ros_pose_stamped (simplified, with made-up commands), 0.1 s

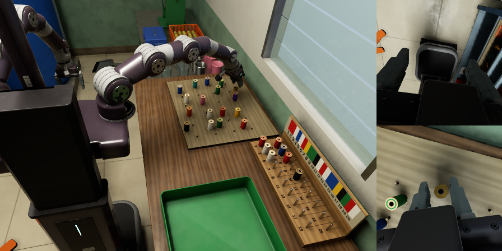R 364 -796 95, 22 -44 -87, -89 -45 0, 34. L 514 51 55, 0 0 -100, 0 -100 0, 94. Base. Camera -704 -254 862, 70 -19 -68, -22 -97 5
right_pose: {position: {x: 0.3644, y: -0.7963, z: 0.0953}, orientation: {x: 0.823, y: -0.507, z: 0.217, w: 0.136}}
right_gripper: {position: 0.0340}
left_pose: {position: {x: 0.5144, y: 0.0509, z: 0.0549}, orientation: {x: -1.000, y: 0.000, z: 0.000, w: 0.000}}
left_gripper: {position: 0.0940}
base: {forward: 0.0000, left: 0.0000, turn_left: 0.000}

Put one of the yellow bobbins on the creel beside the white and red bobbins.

right_pose: {position: {x: 0.3642, y: -0.7963, z: 0.0928}, orientation: {x: 0.823, y: -0.506, z: 0.218, w: 0.136}}
left_pose: {position: {x: 0.5146, y: 0.0509, z: 0.0548}, orientation: {x: -1.000, y: 0.000, z: 0.000, w: 0.000}}
